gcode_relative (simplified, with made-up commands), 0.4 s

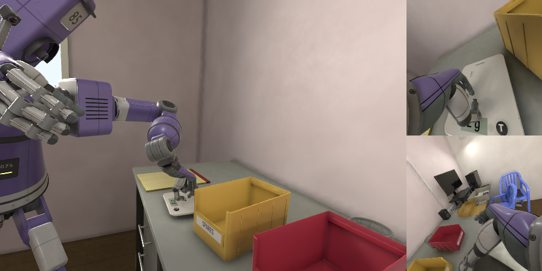R 468 5 332, 37 73 -57, 87 -49 -5, 96, tips 15 -12 123, 21 106 124, 4 106 125, -13 107 122. L 347 409 21, 0 0 -100, -11 -99 0, 8, tips 17 -30 107, 18 -63 108, 6 -44 74, -10 -40 66. Camera 803 -124 352, -59 80 -14, 80 60 5

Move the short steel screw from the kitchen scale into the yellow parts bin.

T2 G91 G1 X-0.3 Y-0.1 Z-5.2 A0.0 B0.0 C0.0 S8.1
